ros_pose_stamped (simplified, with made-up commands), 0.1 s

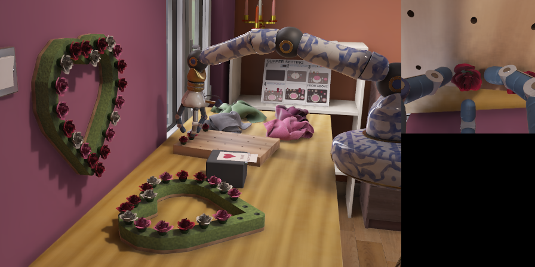R 713 -100 67, 9 -2 -100, 58 82 3, 41, tips 0 -28 147, 25 15 147, -25 14 147. Base. Camera 300 1563 529, 21 -94 -27, -97 -23 1
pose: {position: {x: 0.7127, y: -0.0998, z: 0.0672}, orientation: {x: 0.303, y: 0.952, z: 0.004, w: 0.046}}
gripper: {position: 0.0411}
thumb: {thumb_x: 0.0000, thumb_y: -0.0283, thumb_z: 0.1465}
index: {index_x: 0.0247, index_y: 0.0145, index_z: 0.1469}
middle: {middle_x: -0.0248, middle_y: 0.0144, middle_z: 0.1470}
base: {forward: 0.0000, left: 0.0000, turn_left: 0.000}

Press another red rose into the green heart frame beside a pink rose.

pose: {position: {x: 0.7119, y: -0.0997, z: 0.0579}, orientation: {x: 0.303, y: 0.952, z: 0.004, w: 0.046}}
gripper: {position: 0.0321}
thumb: {thumb_x: 0.0000, thumb_y: -0.0233, thumb_z: 0.1445}
index: {index_x: 0.0177, index_y: 0.0095, index_z: 0.1439}
middle: {middle_x: -0.0168, middle_y: 0.0094, middle_z: 0.1440}
base: {forward: 0.0000, left: 0.0001, turn_left: 0.000}
